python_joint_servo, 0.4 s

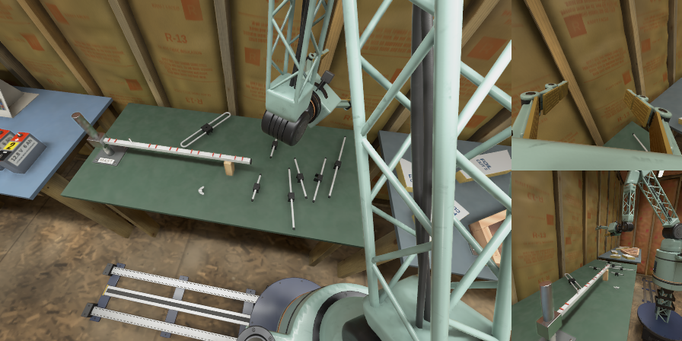R joints -29 36 145 -125 83 27, 724 75 392, 89 -43 -14, -45 -78 -44, 140. Torso joints 163. Base. Camera 49 222 799, 54 10 -84, 18 -98 0
arm.servo_j([-0.514, 0.631, 2.539, -2.177, 1.452, 0.479])
arm.gripper.move(0.140)
torso.move(0.163)
base.move(0.000, 0.000, 0.000)

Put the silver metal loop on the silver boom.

arm.servo_j([-0.644, 0.655, 2.411, -1.893, 1.405, 0.454])
arm.gripper.move(0.072)
